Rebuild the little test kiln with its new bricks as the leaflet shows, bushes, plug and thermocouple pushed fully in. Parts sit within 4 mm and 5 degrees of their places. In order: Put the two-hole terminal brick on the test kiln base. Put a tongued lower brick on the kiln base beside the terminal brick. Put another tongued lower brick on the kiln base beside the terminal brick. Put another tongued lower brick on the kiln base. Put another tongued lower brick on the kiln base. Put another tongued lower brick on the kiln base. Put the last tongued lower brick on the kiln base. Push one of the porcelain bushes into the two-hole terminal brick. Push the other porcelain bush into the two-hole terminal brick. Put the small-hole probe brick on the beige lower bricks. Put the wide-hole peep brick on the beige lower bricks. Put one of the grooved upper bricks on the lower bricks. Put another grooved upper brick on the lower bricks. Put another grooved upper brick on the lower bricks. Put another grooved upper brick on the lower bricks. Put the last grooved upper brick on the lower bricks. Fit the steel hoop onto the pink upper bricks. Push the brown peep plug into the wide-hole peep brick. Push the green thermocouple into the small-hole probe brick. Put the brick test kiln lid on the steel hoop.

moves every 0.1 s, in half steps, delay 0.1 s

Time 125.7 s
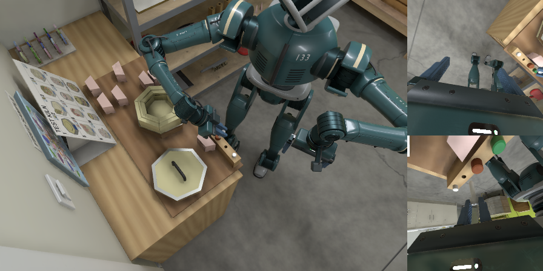C563 R527730368564577496505501600017e457690437 L586703330500600501413500548110e660663327

R445508557507508584500
R441504561507508588500
R443502559507508584500
R455504547507506570500
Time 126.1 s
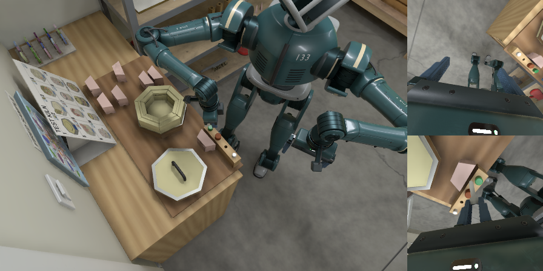C563 R517731380511599498510501600017e457678433 L586703330500600501412500548110e660663327

R467512535507504554500
R471530532507504544500e521490452
R473550532507504540500e521486452
R475562532507504538500e531486441
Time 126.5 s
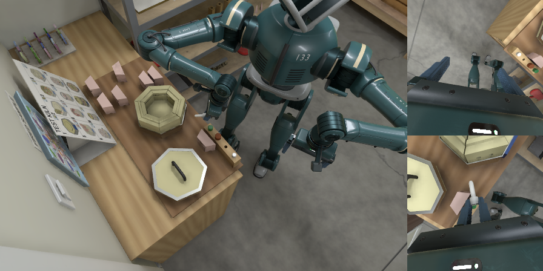C563 R508734388469595504514501599017e461674423 L586703330500600501413500548110e660663327

R476566530507504538500e539492431
R478552522504502528500e531492447
R482536514502500514500e516500476
R478520508e498504506
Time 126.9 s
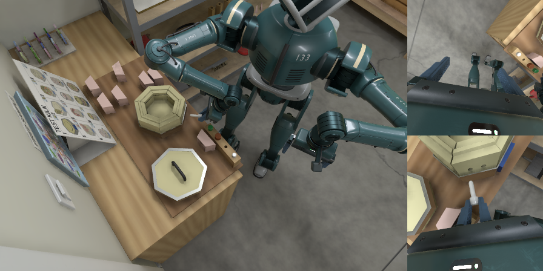C563 R503747394445583509516500599017e468672410 L586703330500600501412500548110e660663327

R474510504e488498520
R482502502e492498516
Re494498508
R500500500
